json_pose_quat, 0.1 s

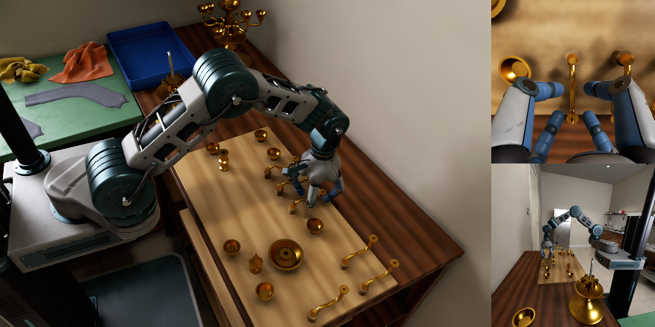R 620 -107 51, 0 0 -100, 63 78 0, 48, tips 0 -32 158, 34 0 158, 0 34 157, -34 0 158. Base. Camera 223 -657 853, 24 65 -72, 94 -35 -1
{"arm": {"position": [0.620, -0.107, 0.051], "rotation": [0.000, -0.334, -0.943, -0.001], "gripper": 0.048, "thumb": [0.000, -0.032, 0.158], "index": [0.034, 0.000, 0.158], "middle": [0.000, 0.034, 0.157], "ring": [-0.034, 0.000, 0.158]}, "base": [0.000, 0.000, 0.000]}

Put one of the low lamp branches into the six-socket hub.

{"arm": {"position": [0.620, -0.108, 0.039], "rotation": [-0.001, -0.331, -0.944, -0.001], "gripper": 0.037, "thumb": [0.000, -0.028, 0.158], "index": [0.030, 0.000, 0.157], "middle": [0.000, 0.029, 0.157], "ring": [-0.029, 0.000, 0.158]}}
